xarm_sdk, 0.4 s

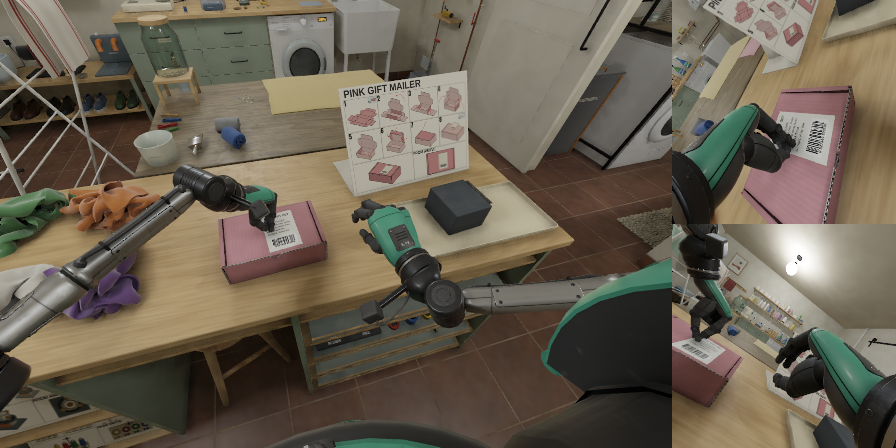R 428 -201 160, 76 7 -65, 64 6 76, 15, tips 15 32 124, 24 62 125, 6 62 125, -10 40 66, -21 39 59. L 558 -22 86, 0 0 -100, -69 73 -1, 0, tips 14 -42 120, 24 -46 124, 5 -51 126, -10 -42 60, -21 -40 54. Base. Head -19 46. Camera 88 -26 573, 64 -22 -73, -32 -95 1
right.set_servo_cartesian([427.9, -201.2, 160.2, 130.3, 0.0, 95.0])
right.set_gripper_position(130)
right.move_thumb(15.2, 32.1, 124.1)
right.move_index(23.7, 61.8, 125.2)
right.move_middle(6.4, 61.8, 125.3)
right.move_ring(-9.9, 40.2, 66.1)
right.move_little(-21.3, 39.3, 59.2)
left.set_servo_cartesian([557.7, -22.0, 85.6, -179.7, 0.0, -136.6])
left.set_gripper_position(0)
left.move_thumb(13.6, -42.3, 120.3)
left.move_index(24.1, -46.2, 124.3)
left.move_middle(5.1, -50.6, 125.6)
left.move_ring(-10.1, -41.6, 59.8)
left.move_little(-21.4, -40.3, 54.1)
base.move(0.0, 0.0, 0.0)
head.move(-18.8, 45.7)

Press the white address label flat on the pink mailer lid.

right.set_servo_cartesian([427.5, -201.0, 160.6, 130.2, 0.0, 95.0])
right.set_gripper_position(134)
right.move_thumb(15.0, 31.6, 124.1)
right.move_index(23.6, 61.9, 125.0)
right.move_middle(6.6, 61.0, 125.2)
right.move_ring(-9.9, 40.2, 66.2)
right.move_little(-21.0, 39.3, 59.2)
left.set_servo_cartesian([513.1, -25.1, 81.9, -179.7, -0.1, -136.6])
left.move_thumb(14.7, -40.3, 120.8)
left.move_index(26.1, -51.2, 126.3)
left.move_middle(4.4, -50.3, 125.4)
left.move_ring(-10.2, -41.6, 59.7)
left.move_little(-21.4, -40.4, 55.1)
head.move(-18.7, 45.7)
